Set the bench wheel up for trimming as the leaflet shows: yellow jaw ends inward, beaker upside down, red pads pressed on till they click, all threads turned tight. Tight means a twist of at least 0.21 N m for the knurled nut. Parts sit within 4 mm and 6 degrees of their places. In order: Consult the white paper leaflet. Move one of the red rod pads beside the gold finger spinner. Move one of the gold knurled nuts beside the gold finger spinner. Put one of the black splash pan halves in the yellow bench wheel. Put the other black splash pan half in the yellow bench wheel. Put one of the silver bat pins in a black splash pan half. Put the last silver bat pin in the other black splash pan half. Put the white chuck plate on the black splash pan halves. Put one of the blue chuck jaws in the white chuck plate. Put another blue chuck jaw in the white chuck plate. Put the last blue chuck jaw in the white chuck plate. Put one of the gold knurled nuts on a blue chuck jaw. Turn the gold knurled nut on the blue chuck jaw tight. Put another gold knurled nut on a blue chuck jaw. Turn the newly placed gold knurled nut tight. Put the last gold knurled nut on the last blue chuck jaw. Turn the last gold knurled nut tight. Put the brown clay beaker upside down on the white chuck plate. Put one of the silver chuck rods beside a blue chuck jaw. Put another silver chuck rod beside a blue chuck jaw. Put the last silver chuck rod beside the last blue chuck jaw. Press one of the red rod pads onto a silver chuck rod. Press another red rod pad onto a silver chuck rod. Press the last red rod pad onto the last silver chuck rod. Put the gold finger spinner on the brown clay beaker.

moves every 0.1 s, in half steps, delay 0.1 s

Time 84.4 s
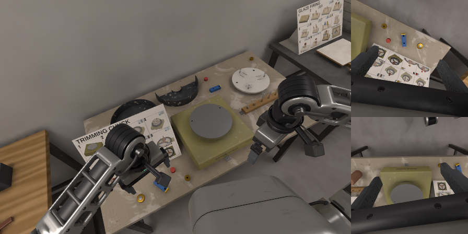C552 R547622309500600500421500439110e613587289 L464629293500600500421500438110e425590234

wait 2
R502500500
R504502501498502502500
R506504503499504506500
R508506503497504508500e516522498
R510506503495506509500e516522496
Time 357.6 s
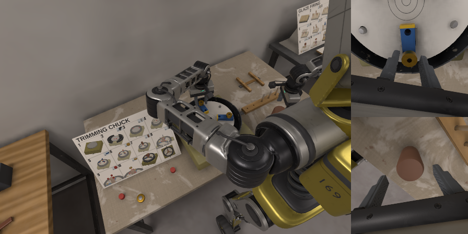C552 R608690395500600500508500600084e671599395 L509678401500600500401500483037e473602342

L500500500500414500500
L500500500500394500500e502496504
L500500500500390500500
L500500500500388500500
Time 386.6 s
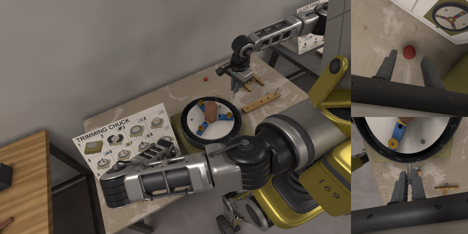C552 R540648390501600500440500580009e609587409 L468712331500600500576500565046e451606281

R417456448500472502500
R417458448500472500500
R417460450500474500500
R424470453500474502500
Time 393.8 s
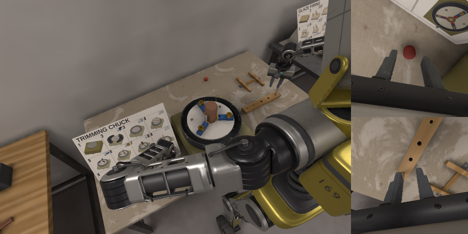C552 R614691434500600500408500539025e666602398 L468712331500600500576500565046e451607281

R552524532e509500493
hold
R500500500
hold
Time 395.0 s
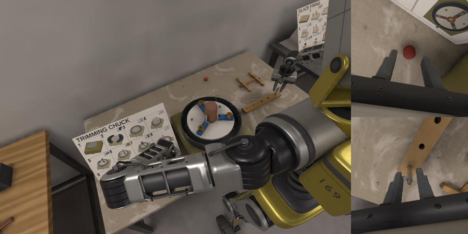C552 R621706439500600500408500538025e663608399 L468712331500600500576500565046e451607281

R500502500500500500474
hold
hold
hold
R500496500
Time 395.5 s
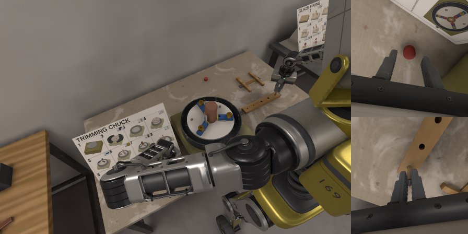C552 R621706439500600500408500538009e663608399 L468712331500600500576500565046e451607281

R498472500
R494446497500498500500
R474438483500486500500
R454444470500474500500
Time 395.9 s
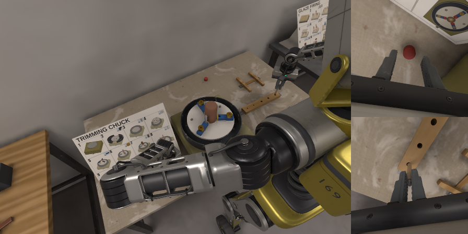C552 R619697437500600500406500534009e666604398 L468712331500600500576500565046e451607281

R432452458500464500500
R419458452500458500500e476484517
R415460446500456500500e467482522
R415462446498456500500
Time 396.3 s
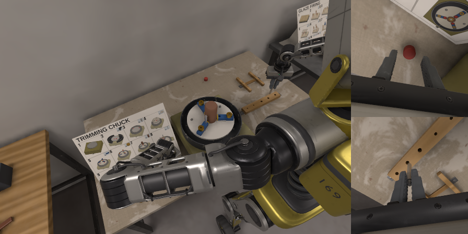C552 R603688427500600501400500506009e662600401 L468712331500600500576500565046e451607281

R415462446498456500500
R415460446500456500500
R414460444500456500500
R414460444500456500500
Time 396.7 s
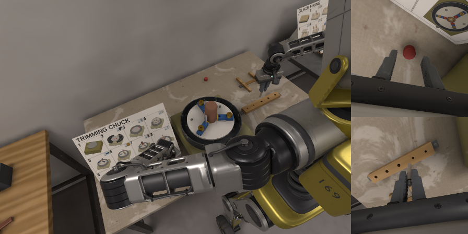C552 R585679416500600500404500473009e651598406 L468712331500600500576500565046e451607281

R415460446498456500500
R415462446498456500500e424482520
R415460446500456500500e418478518
R415460446500456500500
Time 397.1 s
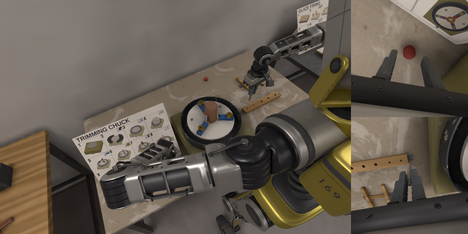C552 R566671404500600500417500444009e635594410 L468712331500600500576500565046e451607281

R417462446500456500500
R415460448500456500500
R415460448500456500500
R415460446500456502500
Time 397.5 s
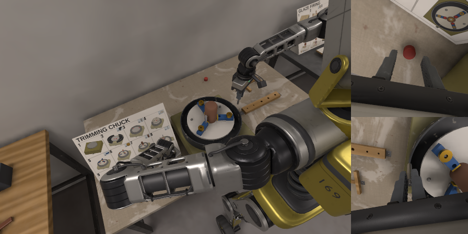C552 R548662393501600500440501420009e616591410 L468712331500600500576500565046e451607281

R417462448500456502500
R421468449498458500500
R436486460498466500500
R456508471500478500500
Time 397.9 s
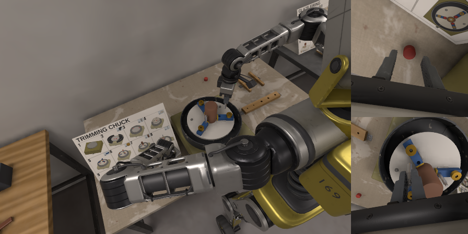C552 R532656382500600500467500406009e599590406 L468712331500600500576500565046e451607281

R478534487500490502500
R492546497500496502500
R500532500
R500512500
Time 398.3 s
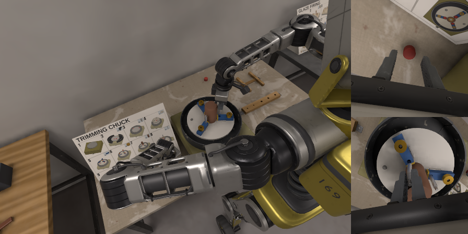C552 R529663380500600500472500404009e596594405 L468712331500600500576500565046e451607281

hold
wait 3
R500504500
R500508502
R500512502
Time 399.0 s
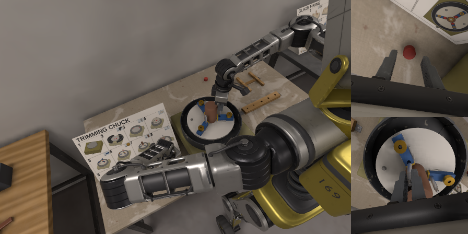C552 R529664380500600500471500404009e595594405 L468712331500600500576500565046e451607281

R500512502
R500512500
R500512500
R500510500
